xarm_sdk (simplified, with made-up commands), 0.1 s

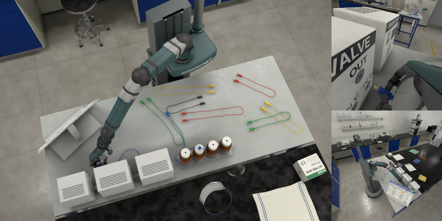R 362 -706 38, 48 -3 -88, -26 -96 -11, 3, tips 19 34 106, 18 58 108, 7 46 62. Base. Camera 1017 -587 1943, -37 18 -91, 49 87 -3
arm.set_servo_cartesian([362.2, -706.4, 37.5, -172.7, -27.9, -18.9])
arm.set_gripper_position(25)
arm.move_thumb(18.9, 34.1, 106.3)
arm.move_index(18.5, 58.4, 107.5)
arm.move_middle(6.5, 45.5, 62.4)
base.move(0.0, 0.0, 0.0)

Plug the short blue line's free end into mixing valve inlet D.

arm.set_servo_cartesian([364.1, -708.1, 37.5, -178.6, -27.3, -11.9])
arm.set_gripper_position(0)
arm.move_thumb(20.1, 43.9, 101.5)
arm.move_index(19.9, 49.6, 102.8)
arm.move_middle(6.6, 45.5, 62.6)
base.move(0.2, 0.0, 0.0)
